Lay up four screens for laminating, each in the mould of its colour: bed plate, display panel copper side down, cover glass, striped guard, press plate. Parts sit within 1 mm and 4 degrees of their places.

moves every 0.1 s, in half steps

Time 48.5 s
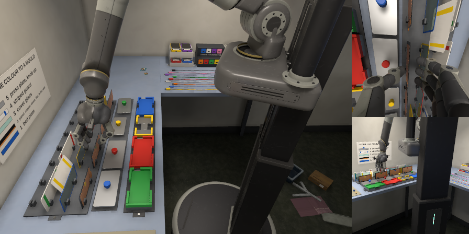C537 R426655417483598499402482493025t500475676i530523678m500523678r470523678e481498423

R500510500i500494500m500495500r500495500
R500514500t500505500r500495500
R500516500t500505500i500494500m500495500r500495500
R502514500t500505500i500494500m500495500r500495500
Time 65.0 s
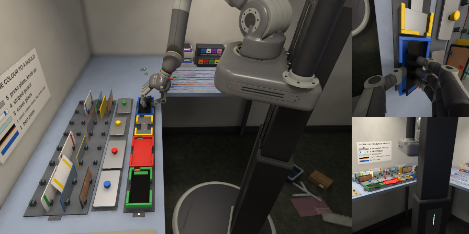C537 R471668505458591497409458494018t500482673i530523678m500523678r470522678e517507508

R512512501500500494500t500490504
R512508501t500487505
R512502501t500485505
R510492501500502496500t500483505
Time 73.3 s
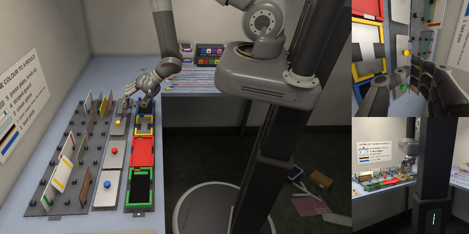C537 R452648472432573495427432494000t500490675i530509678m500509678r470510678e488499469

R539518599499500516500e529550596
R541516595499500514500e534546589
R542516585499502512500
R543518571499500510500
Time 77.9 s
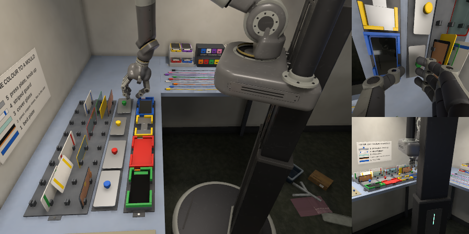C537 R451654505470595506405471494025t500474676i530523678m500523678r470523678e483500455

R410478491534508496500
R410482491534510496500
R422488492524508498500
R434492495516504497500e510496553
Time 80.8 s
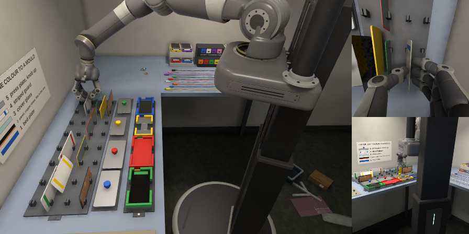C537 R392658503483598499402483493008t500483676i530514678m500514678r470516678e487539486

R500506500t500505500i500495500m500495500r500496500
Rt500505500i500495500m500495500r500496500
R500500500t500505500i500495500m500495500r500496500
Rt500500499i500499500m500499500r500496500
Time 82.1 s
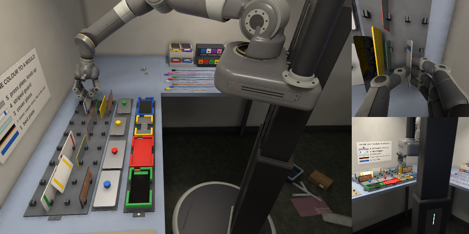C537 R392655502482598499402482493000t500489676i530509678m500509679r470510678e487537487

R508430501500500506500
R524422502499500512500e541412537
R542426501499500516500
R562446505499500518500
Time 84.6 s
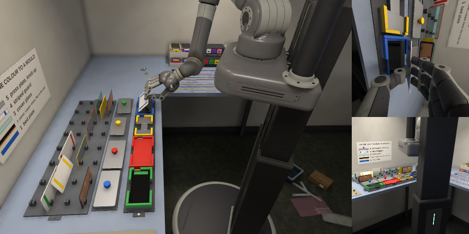C537 R471656505421561495439421495000t500489676i530509678m500509679r470510678e545518524

R500514500496502498500
R498516500
R496514500
R496510500
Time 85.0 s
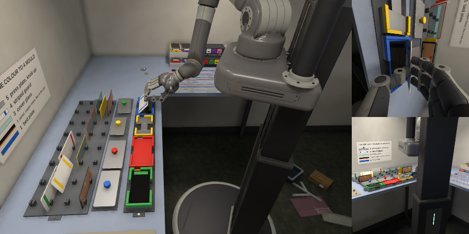C537 R471659505421562494438421497000t500489676i530509678m500509679r470510678e544520524

R494506500
hold
hold
hold
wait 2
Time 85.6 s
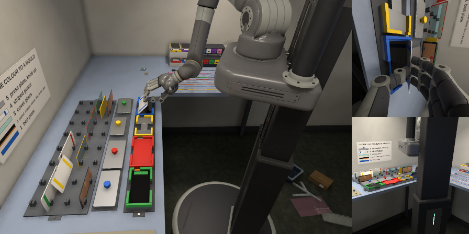C537 R470660505422562494438421497000t500489676i530509678m500509679r470510678e544521524

R502502500500500494500t500505498i500497499m500496498r500498499
R504506500501500488500t500499500i500499500m500499500r500499500
R504508500501500482500t500498500i500502500m500502500r500502500
R504508500502500476500t500497500i500503500m500503500r500503500
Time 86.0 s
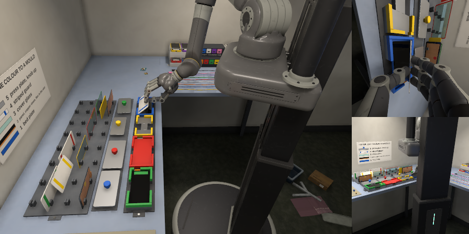C537 R471661505427568494432427497000t500487677i530509678m500510679r470510678e540518522

R500510500502500470500t500497500i500505500m500504500r500505500
R496510498504498468500t500493499i500508500m500509500r500508500
R496512500504498470500t500489500i500512500m500512500r500511501
R496514500504500470500r500508501
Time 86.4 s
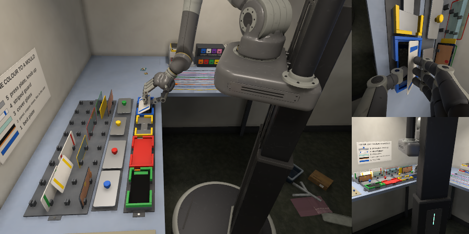C537 R471664505443582496418443495014t500481676i530517678m500518679r470518678e527509514

R500518500502500470500t500494500i500506500
R500518500502498472500r500502500
R504516500503500480500
R506516500503500490500
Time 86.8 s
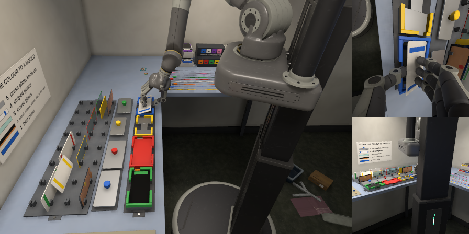C537 R472667505459591497409459493019t500481674i530523678m500523679r470523678e517506507

R510512501500500496500t500492503
R512508501t500489504
R512502501500500498500t500487505
R506488500500500496500t500492503
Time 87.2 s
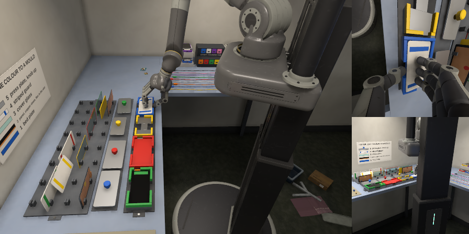C537 R474668505462592497408461493026t500474676i530523678m500524679r470523678e516506507

R498468500500500494500t500499500
R488456499500500494500t500502499
R460458499501500492500t500503499
R428466499501500490500m500499499
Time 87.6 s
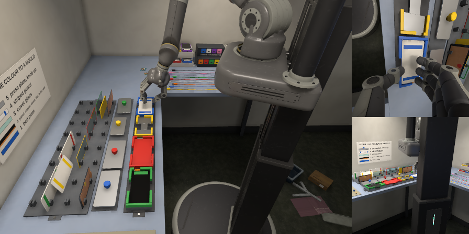C537 R470660505466594498406466493027t500473676i530523678m500524679r470523678e517499503

R408474497501500490500
R404478499501500490500
R404482499501500490500
R402484499501500490500
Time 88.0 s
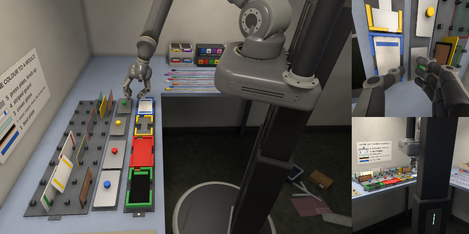C537 R450655505474596498404474493025t500475676i530523678m500523678r470523678e512500501

R402484497501500492500
R404484497501500492500
R410488497501500492500
R422494498500500494500
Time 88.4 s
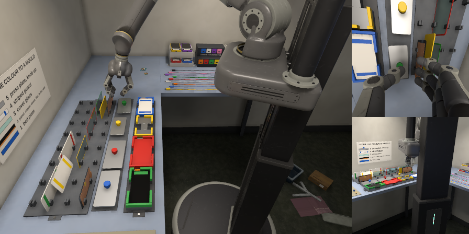C537 R429652505481598498402481493025t500475676i530523678m500523678r470523678e504507498

R444504498500500496500
R468512500
R488510501
hold
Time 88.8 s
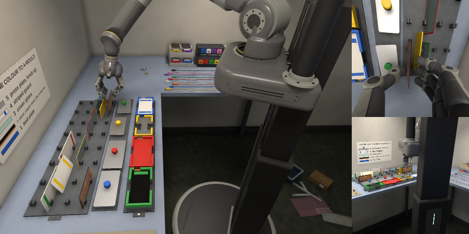C537 R421653504483599498402483493025t500475676i530523678m500523678r470523678e500513496

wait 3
Rt500502499i500499499r500499499
Rt500505498i500497499m500499500r500497499
Rt500502499i500499500m500501500r500499500
Rt500504499i500498500m500498500r500498500
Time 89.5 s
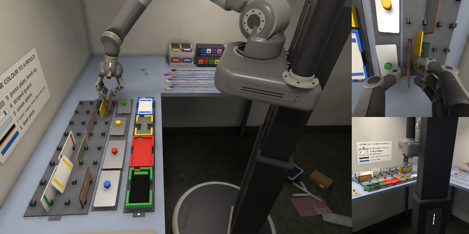C537 R421653505482598498402482493022t500477675i530522678m500523678r470522678e500513496

Rt500506498i500497499m500497499r500497499
Rt500508498i500496499m500495499r500496499
Rt500499501i500499500m500498500r500499500
Rt500498501m500500501
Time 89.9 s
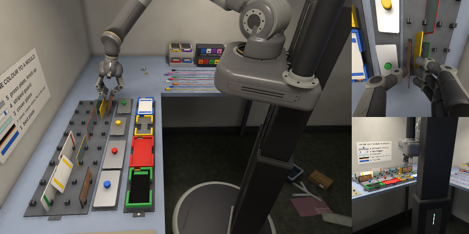C537 R421653505482598498402482493014t500482674i530519677m500519677r470519677e500513496

R500504500t500496502i500501501r500501501
R500510500
R500514500t500498501e498512504
R500512500e500510504
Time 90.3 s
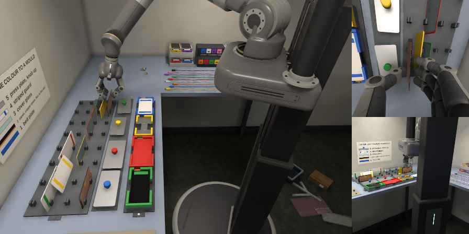C537 R421655505482598498402482493018t500479676i530520678m500520678r470520678e499515496

R500510500e500508502
R500510498e496508500
R500510498e496508500
R500508500e498506500
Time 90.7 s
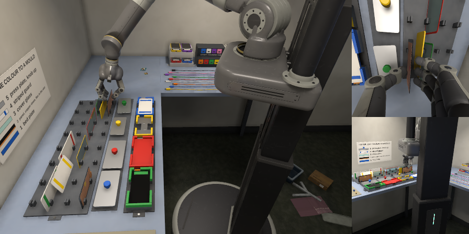C537 R421658504482598498402482493018t500479676i530520678m500520678r470520678e499516496

R502506502e498504500
Re498502500
hold
hold
R498500500t500505500i500495500m500495500r500495500
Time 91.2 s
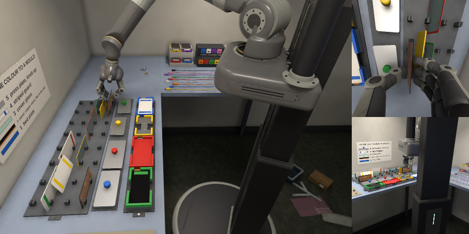C537 R421658505482598498402482493018t500479676i530520678m500520678r470520678e499517496

R496500500
Ri500495500m500495500r500495500
R498500500t500505500i500495500m500495500r500495500
R498500500t500505500i500495500m500495500r500495500
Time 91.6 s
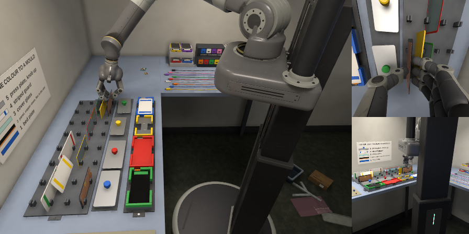C537 R420658505482598498402482493006t500484676i530514678m500514678r470513678e498517496

Ri500495500m500495500r500495500
Rt500505500i500495500m500495500r500495500
Rt500505500i500495500m500495500r500495500
Rt500502499i500499499m500499499r500499499
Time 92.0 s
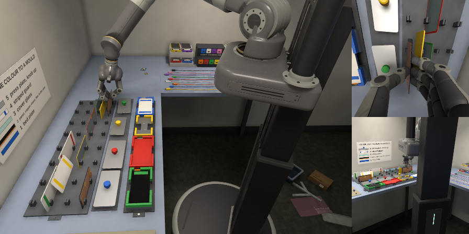C537 R420658504482598498402482493000t500488676i530509679m500509679r470509679e498517496

Rt500505497i500498498m500498498r500498498
Rt500509495i500496497m500496497r500497497
Ri500496498m500496498r500496498
R500496500
R500486500500500502500i500496499m500496499
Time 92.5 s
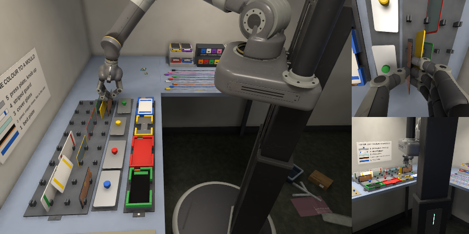C537 R420658504482598498402482493000t500489675i530509677m500509677r470509677e498517496

R502472498500500504500
R507450492499500510500
R516438479499500516500
R532458452498500522500
